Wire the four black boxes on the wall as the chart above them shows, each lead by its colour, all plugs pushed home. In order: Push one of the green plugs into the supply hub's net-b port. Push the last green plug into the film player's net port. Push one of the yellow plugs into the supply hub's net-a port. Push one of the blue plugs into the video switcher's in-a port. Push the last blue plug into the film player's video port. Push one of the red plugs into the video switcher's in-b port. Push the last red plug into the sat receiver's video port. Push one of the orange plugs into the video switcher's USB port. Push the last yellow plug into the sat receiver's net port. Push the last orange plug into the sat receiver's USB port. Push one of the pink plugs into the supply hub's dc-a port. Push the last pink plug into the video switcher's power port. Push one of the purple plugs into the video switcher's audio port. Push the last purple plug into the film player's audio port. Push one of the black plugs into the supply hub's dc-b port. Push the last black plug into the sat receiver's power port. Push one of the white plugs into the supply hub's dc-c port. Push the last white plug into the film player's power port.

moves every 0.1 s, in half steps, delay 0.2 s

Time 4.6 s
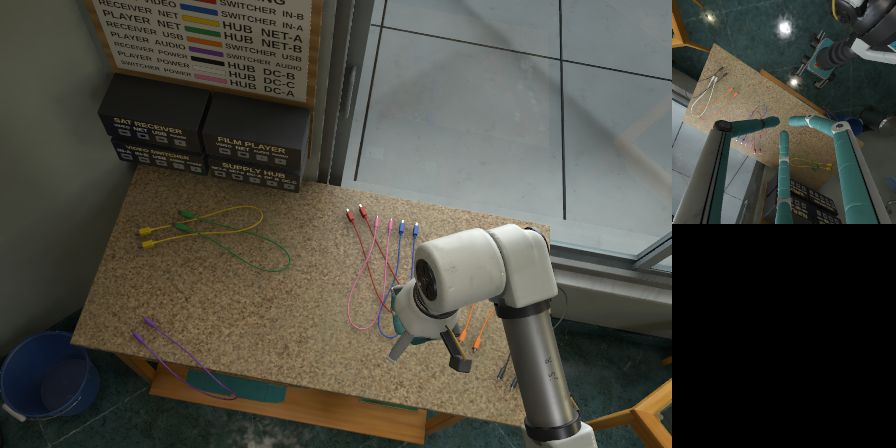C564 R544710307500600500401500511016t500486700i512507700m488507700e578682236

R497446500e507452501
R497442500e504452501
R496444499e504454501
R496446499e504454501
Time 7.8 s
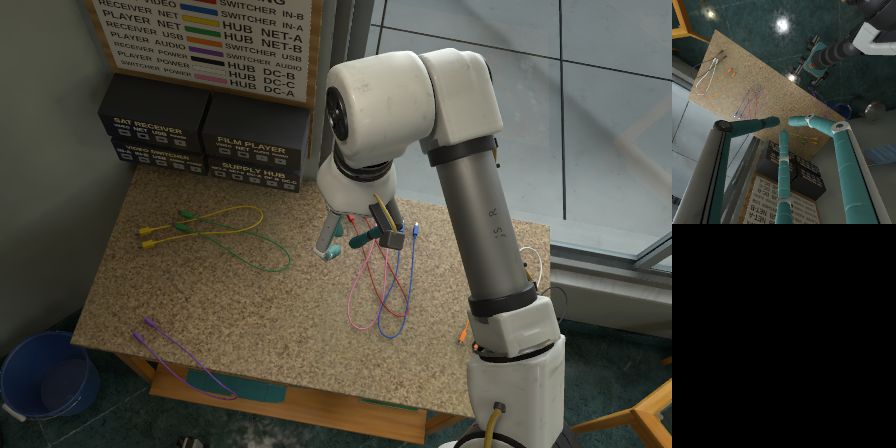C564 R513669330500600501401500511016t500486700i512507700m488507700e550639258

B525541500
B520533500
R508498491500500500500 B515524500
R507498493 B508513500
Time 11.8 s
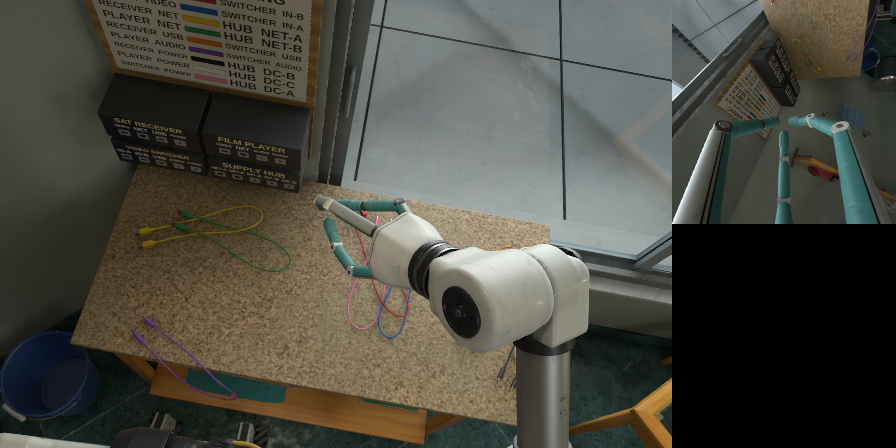C564 R511664336454562564420501441016t500486700i512507700m488507700e564683235

R428486508564454496500e537624566
R425492529565454494500e531620591
R431508564559460494500
R445532602546468494500
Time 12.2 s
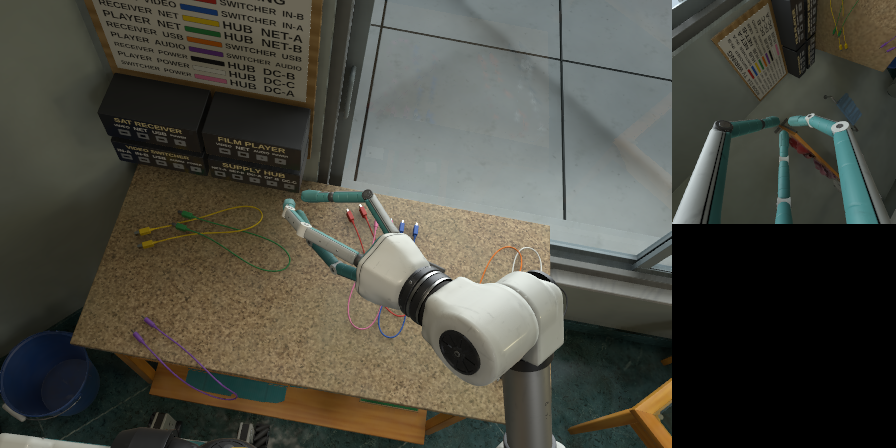C564 R500661336436537567439529426016t500486700i512507700m488507700e570702240

R459560631532478494500e508594631
R467584646521486492500e503596646
R458606662516488488500e498602663
R442630680513488482500e488560627
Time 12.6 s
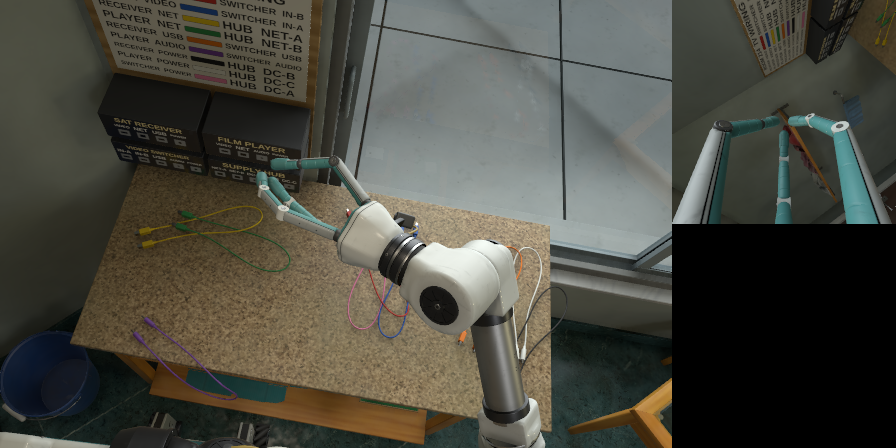C564 R492666351426522563453549427016t500486700i512507700m488507700e572712248

R438640654510490480500e485534579
R433644621510490480500e486528560
R427652607510490477500e484524556
R423662600510490474500e483524555
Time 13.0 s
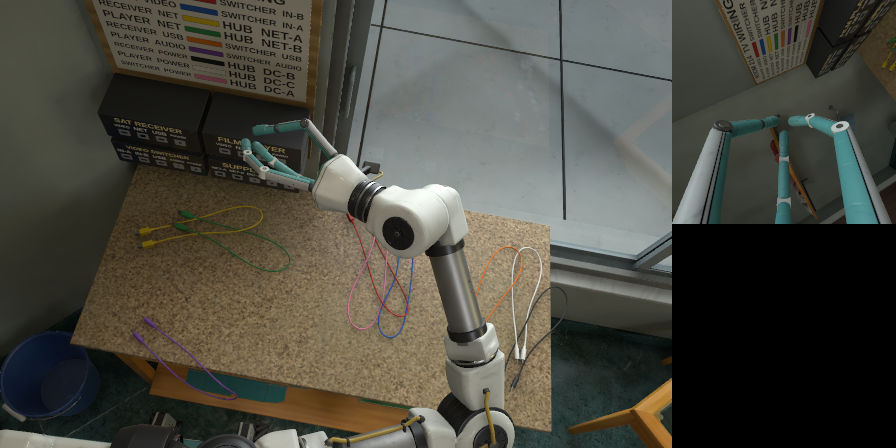C564 R482689380423525559465560428016t500486700i512507700m488507700e570726275

R415662585513488471500e479520559
R413662566513486468500e479516556
R412662552513484468500e477512555
R414662541513482465500e476512554
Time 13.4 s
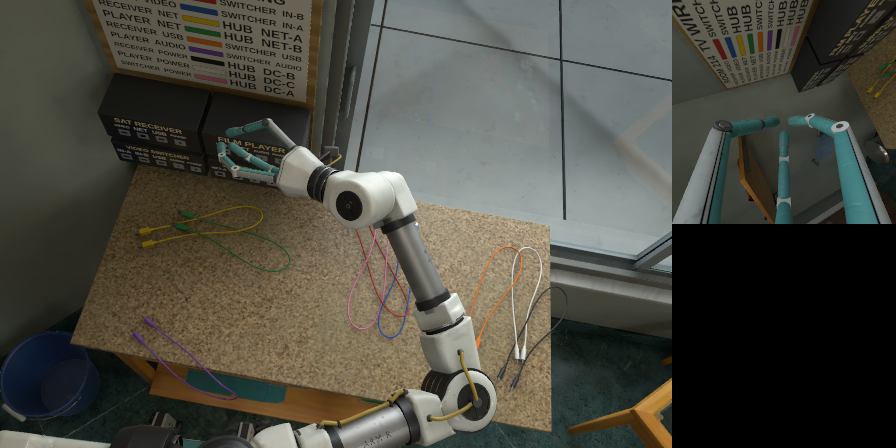C564 R468718397423533555480569430016t500486700i512507700m488507700e566730287

R418658528513480465500e474510552
R423652516513480465500e474508549
R430646506514478467500e474500549
R436640499514478467500e475498545
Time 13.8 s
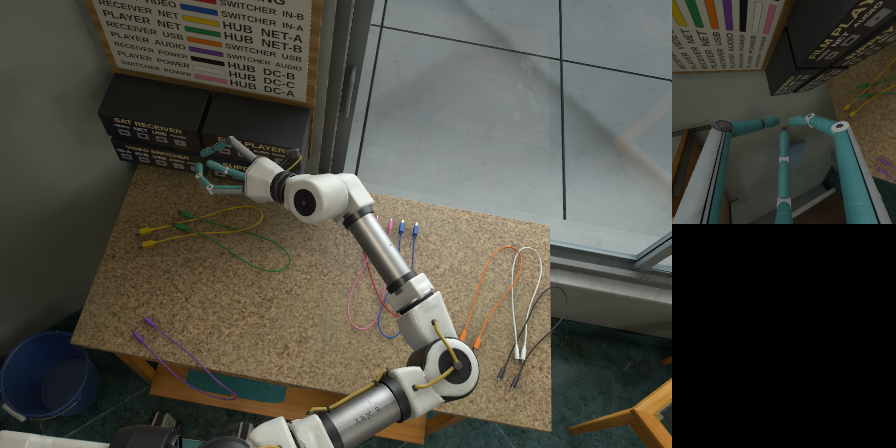C564 R453748404425544549503576435016t500486700i512507700m488507700e561732298

R444632493514478467500e476498541
R453624487514478470500e476502535
R460616482513478471500e479498532
R468606482511480473500e480496531
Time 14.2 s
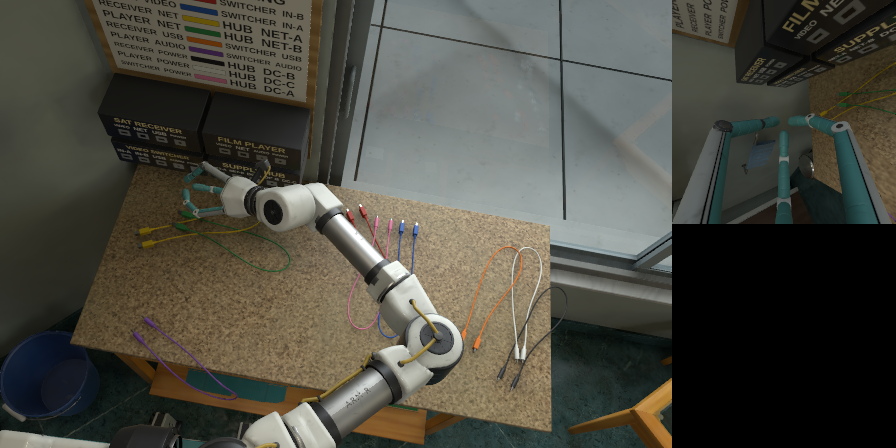C564 R443774403428555543526579444016t500486700i512507700m488507700e556732307

R475594480510482474500e481498526
R481584480510482477500e483500522
R483572480510482480500e485498519
R488564481509484481500e487498518
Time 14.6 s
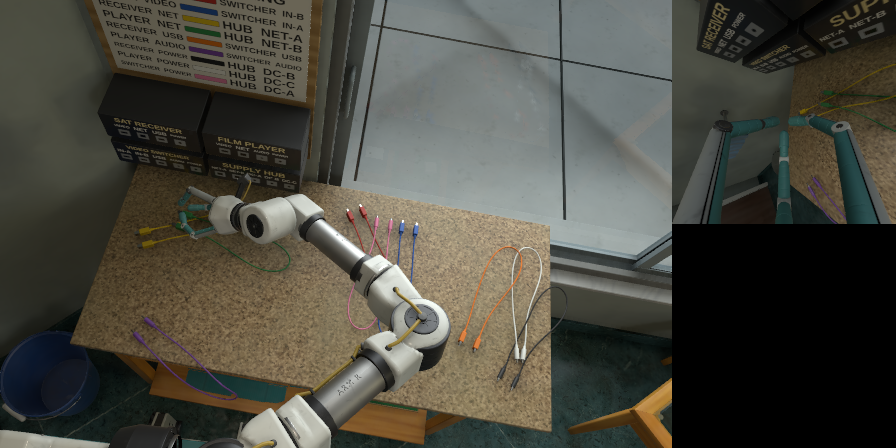C564 R438793400432563538545577454016t500486700i512507700m488507700e552732313

R491552483506488484500e489496515
R494540486505490488500e491500510
R497530489504492490500
R497520492
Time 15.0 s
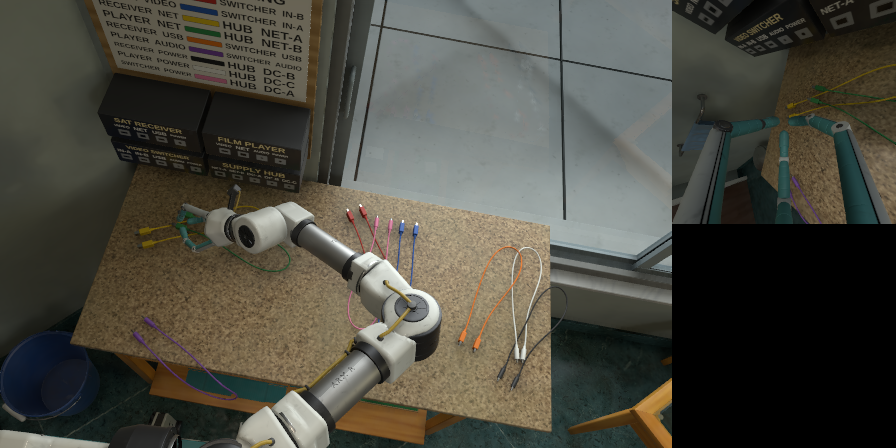C564 R436805397436568536557574463016t500486700i512507700m488507700e549731317

R497512494501498496500
hold
hold
hold
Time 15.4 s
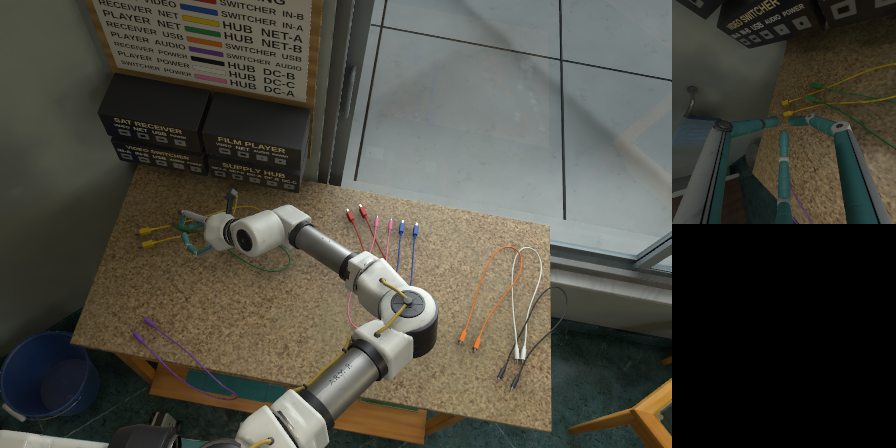C564 R436809396437569535560572466016t500486700i512507700m488507700e548730318

R497508506
R499522516
R503546527
R505562537
R505578539
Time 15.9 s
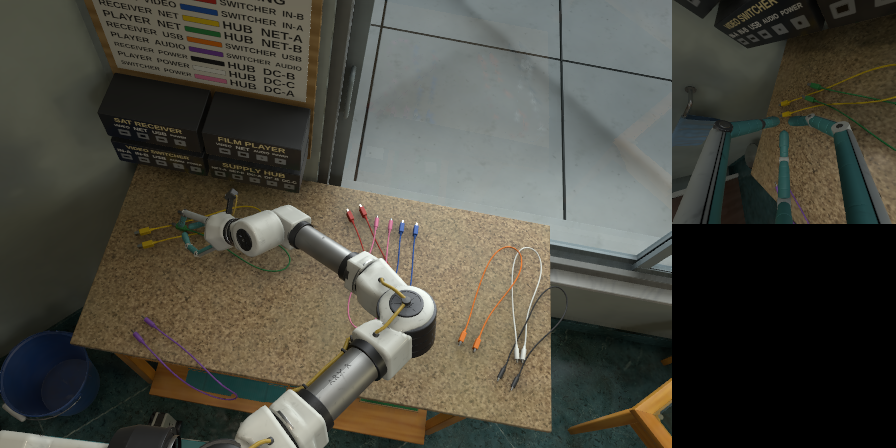C564 R436810397437569535561572466016t500486700i512507700m488507700e547732319

R505584539501500499500
R503584532
R503576524
R499558513
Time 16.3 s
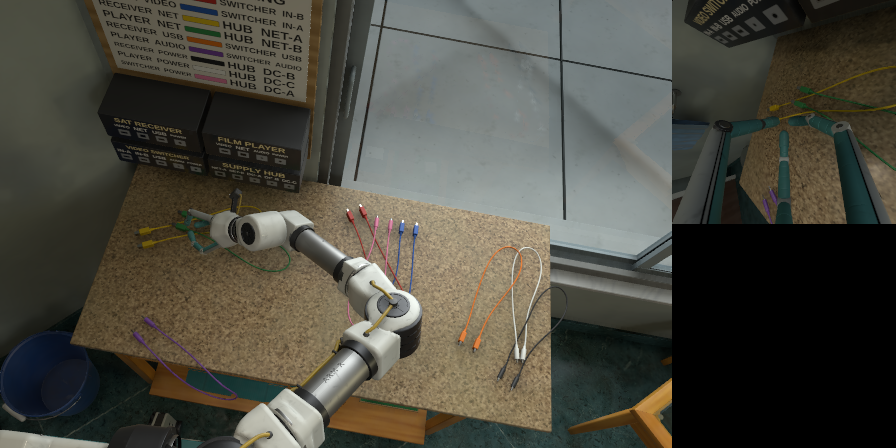C564 R437823404437570534561572466016t500486700i512507700m488507700e543742320

R500540506
R497520500
hold
hold
